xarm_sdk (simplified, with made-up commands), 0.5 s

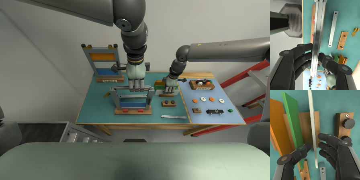R 525 -243 83, 0 0 -100, -100 0 0, 15, tips 0 -17 145, 23 16 147, 0 16 146, -23 16 147. L 396 -9 295, -4 -4 -100, 100 0 -4, 10, tips 0 15 144, 23 -12 146, 0 -13 146, -23 -13 146. Base. Head 0 55. Camera 127 -2 647, 57 0 -82, 0 -100 0
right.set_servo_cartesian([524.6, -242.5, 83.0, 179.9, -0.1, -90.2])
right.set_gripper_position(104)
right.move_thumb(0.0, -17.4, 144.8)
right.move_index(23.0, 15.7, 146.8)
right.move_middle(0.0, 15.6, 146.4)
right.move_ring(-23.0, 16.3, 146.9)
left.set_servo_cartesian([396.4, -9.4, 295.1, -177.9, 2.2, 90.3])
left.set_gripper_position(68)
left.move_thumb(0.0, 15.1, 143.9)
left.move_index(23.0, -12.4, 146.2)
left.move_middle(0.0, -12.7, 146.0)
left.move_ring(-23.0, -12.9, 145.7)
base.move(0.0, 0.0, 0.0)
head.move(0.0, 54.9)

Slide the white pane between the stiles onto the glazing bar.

right.set_servo_cartesian([524.0, -241.7, 73.4, 179.9, 0.4, -90.2])
right.set_gripper_position(105)
right.move_thumb(0.0, -17.3, 144.8)
right.move_index(23.0, 16.3, 146.8)
right.move_middle(0.0, 15.4, 146.4)
right.move_ring(-23.0, 16.4, 146.9)
left.set_servo_cartesian([396.2, -5.3, 280.7, -177.9, 0.7, 90.3])
left.set_gripper_position(0)
left.move_thumb(0.0, -7.6, 132.3)
left.move_index(23.0, 1.6, 140.3)
left.move_middle(0.0, -1.6, 141.8)
left.move_ring(-23.0, 0.0, 140.7)
base.move(0.1, 0.0, 0.0)
